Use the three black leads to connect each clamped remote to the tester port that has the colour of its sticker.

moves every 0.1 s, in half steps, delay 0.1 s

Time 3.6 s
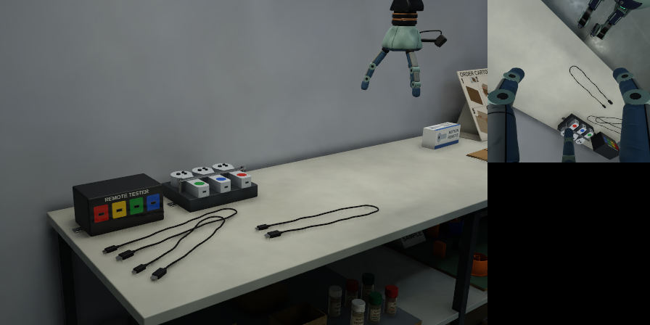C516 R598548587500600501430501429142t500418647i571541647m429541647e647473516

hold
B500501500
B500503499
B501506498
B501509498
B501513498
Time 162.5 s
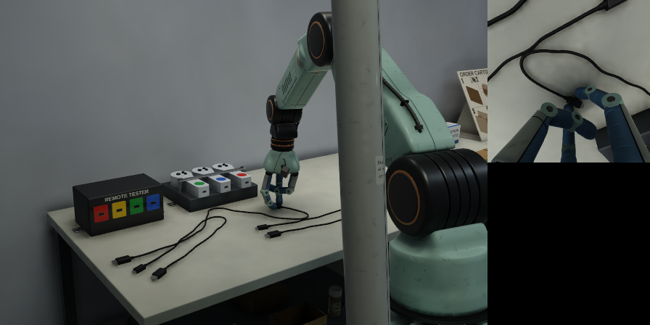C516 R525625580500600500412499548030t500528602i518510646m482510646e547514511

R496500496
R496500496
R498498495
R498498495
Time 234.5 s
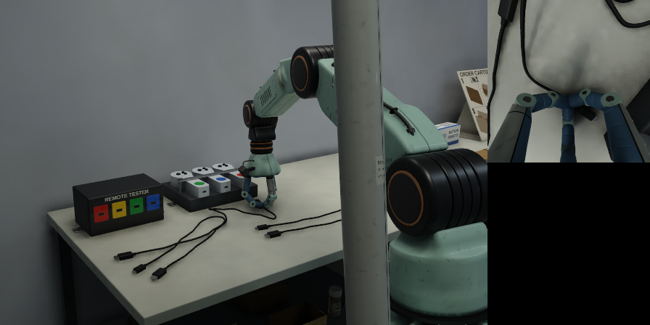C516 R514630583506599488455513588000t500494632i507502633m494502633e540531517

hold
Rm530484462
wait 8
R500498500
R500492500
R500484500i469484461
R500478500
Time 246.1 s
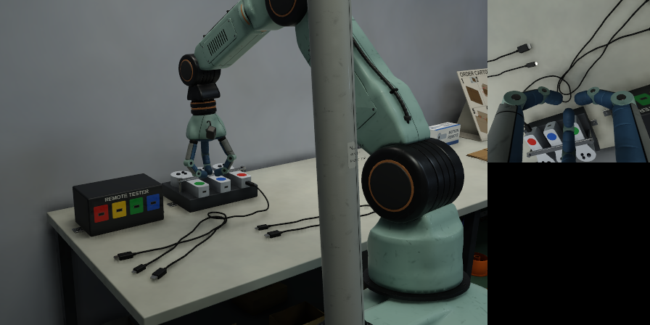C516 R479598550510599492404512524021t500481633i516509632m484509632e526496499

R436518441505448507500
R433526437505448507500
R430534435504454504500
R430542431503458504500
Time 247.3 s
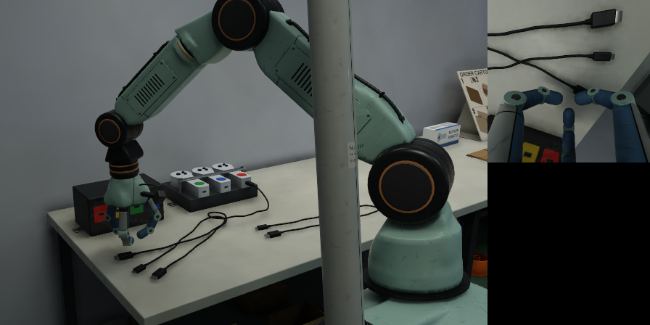C516 R441622512504600503413505452021t500481633i516509632m484509632e503506486

hold
hold
hold
R503502499
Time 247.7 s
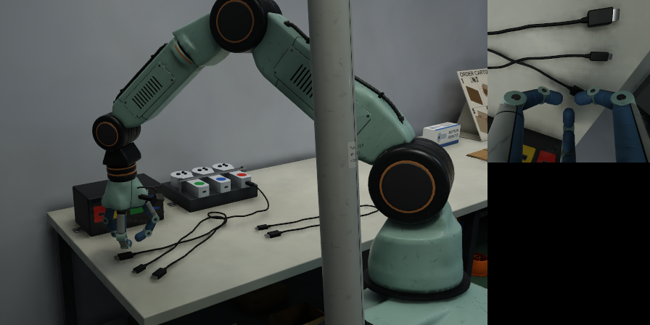C516 R441623511505600503413506451021t500481633i516509632m484509632e503507486

R505504498
R507506499
R509506500
R509506500499500502500
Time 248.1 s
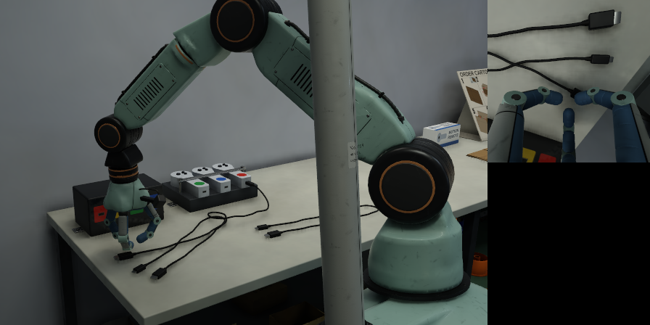C516 R442624511505600503413506451021t500481633i516509632m484509632e503507486

R507508499
R506508501
R504508500500502500500
R504510500
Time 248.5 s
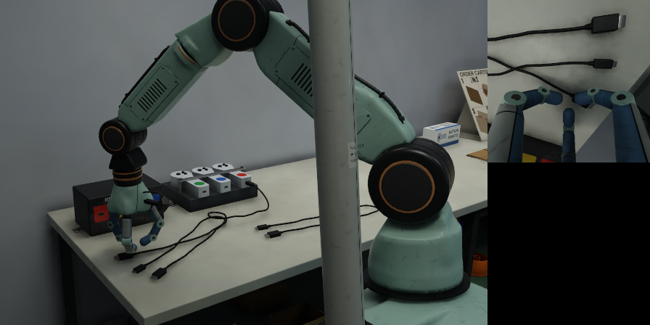C516 R444625511504600503413505451021t500481633i516509632m484509632e503506486

R504510500
R504510500
R503510499
R500510500
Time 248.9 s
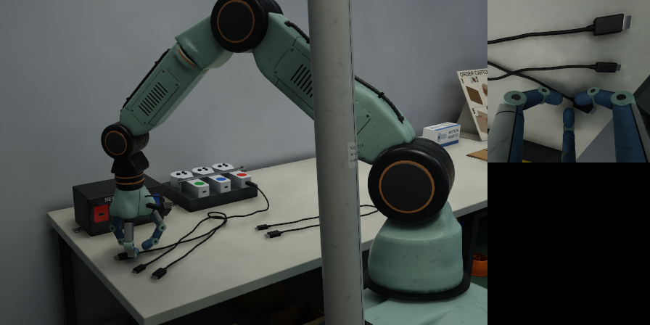C516 R445628511504600503412505452021t500481633i516509632m484509632e503507487

R500508500
R500506500
R500504500
R500504500
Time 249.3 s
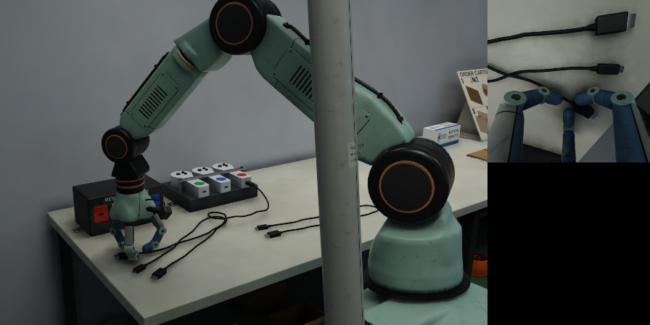C516 R445629511504600503412505452021t500481633i516509632m484509632e502508487

R500504500
R500504500
R500504500
R500500500
Rt500500501
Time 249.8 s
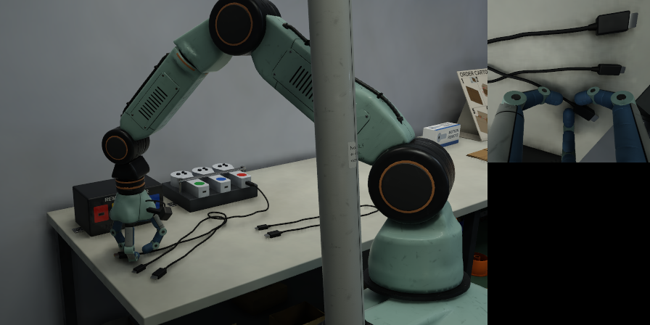C516 R445630511504600503412505452021t500482632i516509632m484509632e502508487

hold
hold
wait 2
Rt500502500i498499500m502499500
Rt500505500i496498500m504498500
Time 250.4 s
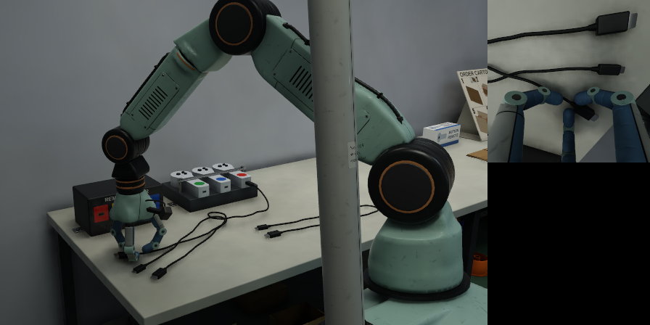C516 R445630511504600503412505452021t500482632i516509632m484509632e502508487

hold
Rt500504500i496498500m504498500
Rt500504500i496498500m504498500
Ri496497500m504497500
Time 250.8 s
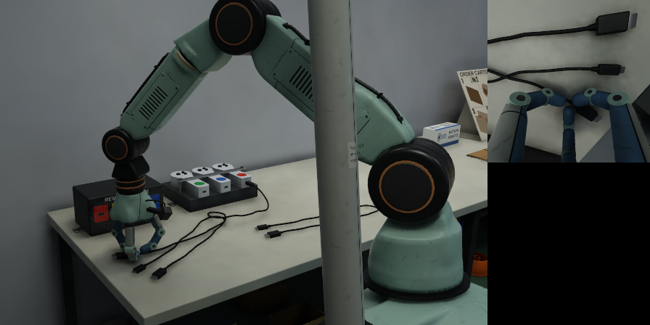C516 R445630511504600503412505452011t500487632i512507633m488507632e502508487

Rt500504500i496497500m504497500
Rt500504501i496497500m504497500
Rt500504501i495498500m504498500
Rt500504501i495498500m505498500
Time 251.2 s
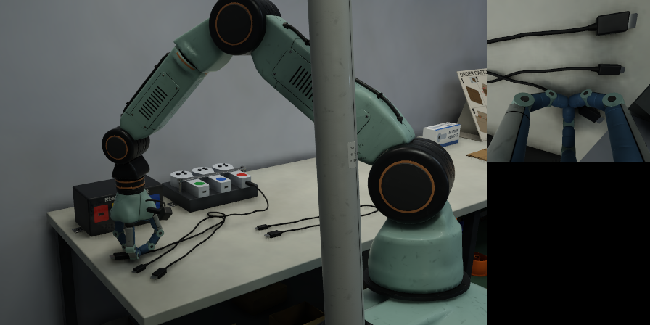C516 R445630511504600503412505452001t500492632i507504633m492504633e502508487

Rt500500499i495497499m505497499
Rt500500499i498499498m506497498
Rt500508495i489494491m511494491
R500504500498500499500t500517487i478488477m521489478
